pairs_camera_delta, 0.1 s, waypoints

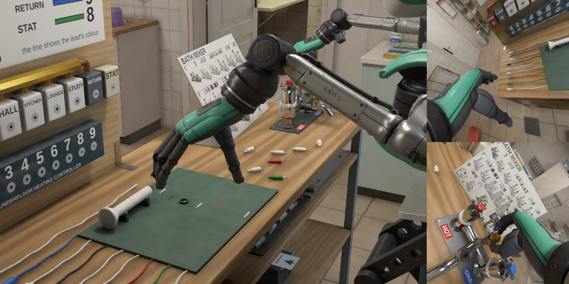R 288 -226 1916, -9 85 52, -100 -8 -5, 28, tips 15 25 125, 24 69 125, 6 69 126, -9 40 62, -21 38 56. L -20 53 895, 0 93 37, 100 1 -1, 96, tips 15 12 123, 21 -106 124, 4 -106 125, -13 -107 122, -28 -104 102. Base. Camera 648, 0 -93 -36

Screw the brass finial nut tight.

R: position x=+1 y=+1 z=+0 rotation rx=-0.1 ry=+0.2 rz=+0.0 thumb thumb_x=-1 thumb_y=+0 thumb_z=+0 index index_x=+0 index_y=+1 index_z=+0 middle middle_x=+0 middle_y=+0 middle_z=-1 ring ring_x=+0 ring_y=+0 ring_z=+1 little little_x=+0 little_y=+0 little_z=+2 | L: position x=+0 y=+0 z=+0 | base forward=+0 left=-1 turn_left=+0.0
